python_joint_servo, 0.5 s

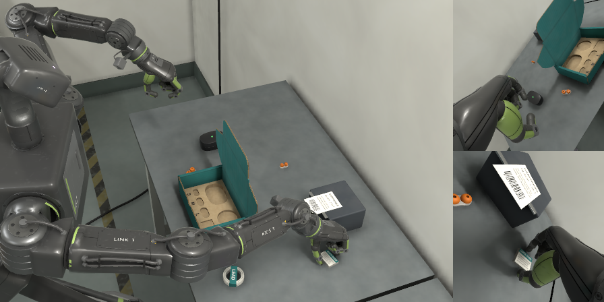R joints 81 6 -98 41 65 -44 17, 711 -72 15, 13 -24 -96, 89 45 1, 24, tips 15 20 125, 15 73 125, 6 43 74, -10 40 66, -21 39 60. L joints 59 120 -43 138 103 -56 18, 295 366 225, -1 1 -100, -99 17 1, 16, tips 17 -25 107, 17 -69 108, 6 -43 74, -10 -40 66, -21 -39 60. Torso joints 362. Base. Camera 386 -915 1165, 5 74 -67, 100 -8 0
right.servo_j([1.422, 0.113, -1.717, 0.719, 1.143, -0.765, 0.293])
right.gripper.move(0.024)
right.move_thumb(0.015, 0.020, 0.125)
right.move_index(0.015, 0.073, 0.125)
right.move_middle(0.006, 0.043, 0.074)
right.move_ring(-0.010, 0.040, 0.066)
right.move_little(-0.021, 0.039, 0.060)
left.servo_j([1.030, 2.098, -0.758, 2.415, 1.801, -0.975, 0.313])
left.gripper.move(0.016)
left.move_thumb(0.017, -0.025, 0.107)
left.move_index(0.017, -0.069, 0.108)
left.move_middle(0.006, -0.043, 0.074)
left.move_ring(-0.010, -0.040, 0.066)
left.move_little(-0.021, -0.039, 0.060)
torso.move(0.362)
base.move(0.000, 0.000, 0.000)

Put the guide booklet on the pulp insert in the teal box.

right.servo_j([1.418, 0.114, -1.720, 0.718, 1.138, -0.760, 0.297])
right.gripper.move(0.004)
right.move_thumb(0.015, 0.028, 0.124)
right.move_index(0.015, 0.067, 0.125)
left.servo_j([1.027, 2.095, -0.756, 2.413, 1.799, -0.976, 0.315])
left.move_index(0.016, -0.069, 0.108)
